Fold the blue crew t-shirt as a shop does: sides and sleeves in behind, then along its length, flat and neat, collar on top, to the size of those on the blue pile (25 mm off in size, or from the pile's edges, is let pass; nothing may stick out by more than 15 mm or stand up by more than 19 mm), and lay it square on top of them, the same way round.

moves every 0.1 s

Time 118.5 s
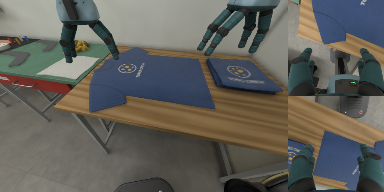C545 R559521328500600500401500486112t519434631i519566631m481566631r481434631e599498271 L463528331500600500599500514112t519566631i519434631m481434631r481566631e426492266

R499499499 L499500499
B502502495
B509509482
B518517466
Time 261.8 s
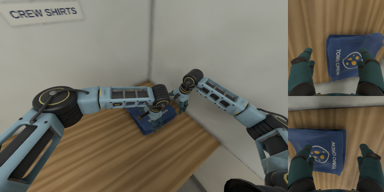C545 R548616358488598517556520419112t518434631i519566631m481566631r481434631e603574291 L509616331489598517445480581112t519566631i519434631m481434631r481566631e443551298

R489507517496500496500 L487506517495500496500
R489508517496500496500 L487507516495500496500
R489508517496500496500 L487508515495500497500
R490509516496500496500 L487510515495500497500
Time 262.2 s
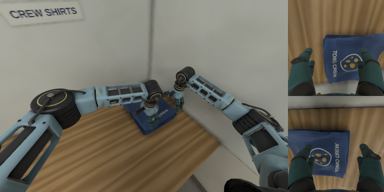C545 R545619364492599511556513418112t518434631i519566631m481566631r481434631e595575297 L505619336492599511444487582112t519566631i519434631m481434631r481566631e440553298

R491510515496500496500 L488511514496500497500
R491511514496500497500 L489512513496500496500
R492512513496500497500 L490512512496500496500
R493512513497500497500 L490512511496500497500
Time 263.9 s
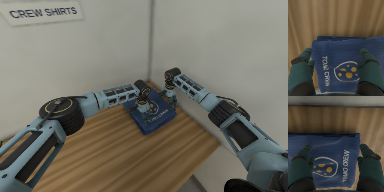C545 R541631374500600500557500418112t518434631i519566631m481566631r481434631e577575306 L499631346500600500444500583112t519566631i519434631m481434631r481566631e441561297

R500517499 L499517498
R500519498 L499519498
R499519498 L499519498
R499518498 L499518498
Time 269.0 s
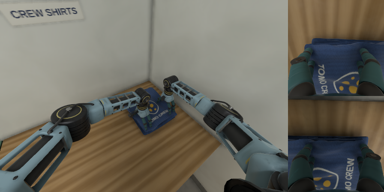C545 R541643375500600500557500418112t519435632i519566631m481565632r481435631e574578306 L499643346500600500444501583112t519565631i519435631m481435632r481564632e444567295

R500483499t499501501r500501501 L499483500
R499479498t499500500i500499500 L499479499t500501500r500499501
R499477498t500499500i500501500m500501500r500499500 L500477498i500499500m500501500r500502499
R499477498t500499499m500503499 L500477498i500498499m500496498r500503498
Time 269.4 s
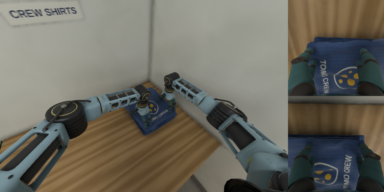C545 R541636374500600501557501418112t518435632i519565632m481563632r481435632e576577305 L499636345500600500444500583112t519566631i519436632m481440633r481563632e442564296

R499478498t500499499r500499499 L500479498m500495498r500503499
R499481499 L499482499i500498499m500495498r500502499
R499485499 L499486499
Rm500501499 L499491499i500499500
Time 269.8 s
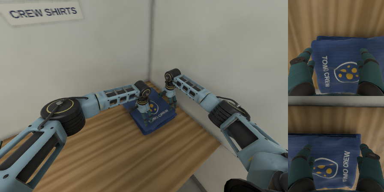C545 R541631374500600501557501418112t518434631i519566632m481565632r481434631e577575306 L499631345500600500444500583112t519566631i519434631m481435631r481566631e441561297

R499495498 L499495498
hold
hold
hold
L493499498501500498500
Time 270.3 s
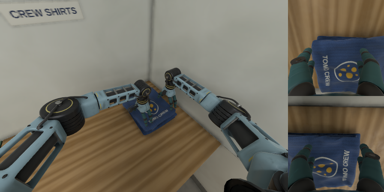C545 R541630374500600500557500418112t518434631i519566632m481566631r481434631e577574306 L499630345500600500444500583112t519566631i519434631m481434631r481566631e441561297

L487498497503500496500
L480497496504500494500
L476497495505500492500
L474497495505500491500
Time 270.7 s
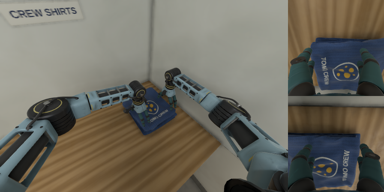C545 R541630374500600500557500418112t518434631i519566632m481566631r481434631e577574306 L494630345505600504444500583112t519566631i519434631m481434631r481566631e432560296

L472497496506500491500
L470498496506500490500
L468499496506500490500
L467499496507500489500
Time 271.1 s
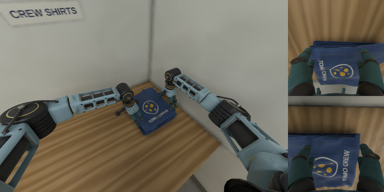C545 R541630374500600500557500418112t518434631i519566632m481566631r481434631e578574306 L485629344516598511444500583112t519566631i519434631m481434631r481566631e417561292

L466499497507500488500
R500499499 L466499498507500488500
L466500499508500488500
L465502500508500488500
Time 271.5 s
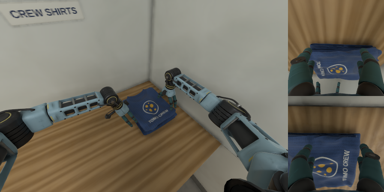C545 R541630374500600500557500418112t518434631i519566632m481566631r481434631e578574306 L476629344527595518444501583112t519566631i519434631m481434631r481566631e403562284

L466503501508500488500
L467506501508500487500
L468509502508500488500
L469512503508500488500
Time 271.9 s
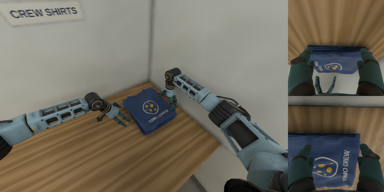C545 R541630374500600500557500418112t518434631i519566632m481566631r481434631e578574306 L465630345541587526444501583112t519566631i519434631m481434631r481566631e393565274

L470514503508500489500
L472516504507499489500
L473516504507499490500
L476516504506499491500
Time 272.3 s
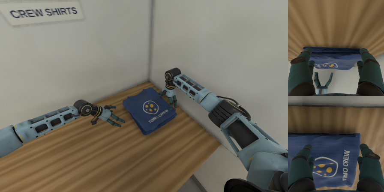C545 R541630374500600500557500418112t518434631i519566632m481566631r481434631e578574306 L456635347551579533444502583112t519566631i519434631m481434631r481566631e388569267

L477516504506500492500
L480514504506500492500
L483513504505499493500
L488509503504499495500
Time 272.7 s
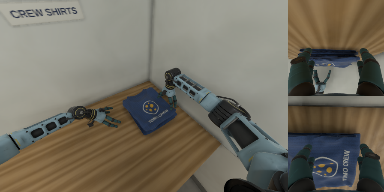C545 R541630374500600500557500418112t518434631i519566632m481566631r481434631e578574306 L450640348558573537444502583112t519566631i519434631m481434631r481566631e387573263

hold
hold
hold
hold
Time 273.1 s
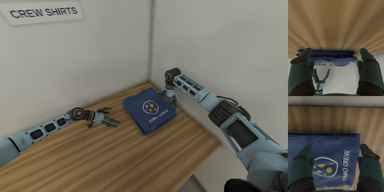C545 R541630374500600500557500418112t518434631i519566632m481566631r481434631e578574306 L448641349559570539443501582112t519566631i519434631m481434631r481566631e387574262

hold
hold
hold
L502499499
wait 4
L502500501t500488500i500512500m500512500r500488500
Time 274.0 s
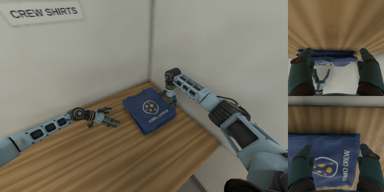C545 R541630374500600500557500418112t518434631i519566632m481566631r481434631e578574306 L448641349559570539444501583112t519566631i519434631m481434631r481566631e387574262

L503500502
L503500504t500490499i500511500m500511500r500489500
L503499505t500490499i500511499m500511499r500489499
L504499506t500489500i500511500m500511500r500489500
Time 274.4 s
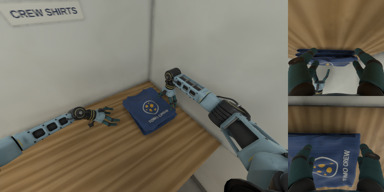C545 R541630374500600500557500418112t518434631i519566632m481566631r481434631e578574306 L449641350559570539444501583087t519552631i519448631m481448631r481552631e388574263

L504500507t500488500i500511500m500511500r500488500
L505500507t500488500i500512500m500512500r500488500
L505500508t500489500i500512500m500511500r500488500
L505500508t500488500i500512500m500511500r500488500
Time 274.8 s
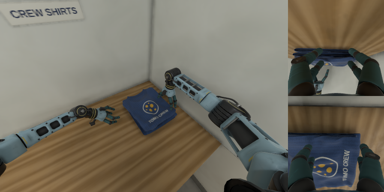C545 R541630374500600500557500418112t518434631i519566632m481566631r481434631e578574306 L450641353559570539444502583058t519536631i519462631m481462631r481538631e390575265

L505500509t500488500i500512500m500512500r500488500
L505500509500500501500t500490500i500512500m500512500r500488500
L505500510i500505500m500505500r500495500
L505500510i500505500m500506500r500495500
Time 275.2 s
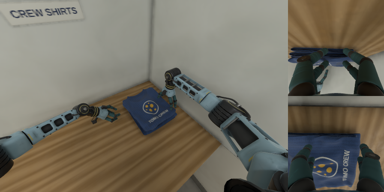C545 R541630374500600500557500418112t518434631i519566632m481566631r481434631e578574306 L452642356559571539444501583033t519524631i519474631m481474631r481525631e392576268

L506499510t500495498i500507498m500507498r500493498
L505499510500500500500t500499500i500503500m500503500r500498500
L506500510i500501500
L505500510t500502501
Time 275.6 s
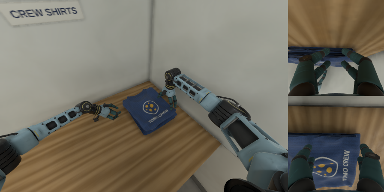C545 R541630374500600500557500418112t518434631i519566632m481566631r481434631e578574306 L454642360559571539444502583027t519522631i519478631m481478631r481522631e395577271

L506500510
L505500509
L505500509
L505499509
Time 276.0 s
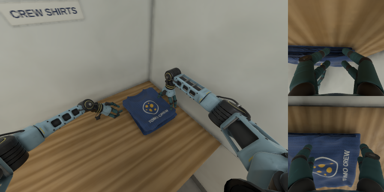C545 R541630374500600500557500418112t518434631i519566632m481566631r481434631e578574306 L455642363559571539444502583028t519522631i519478631m481477631r481522631e398577273

L505499508
L505499508
L504500507
L504500507
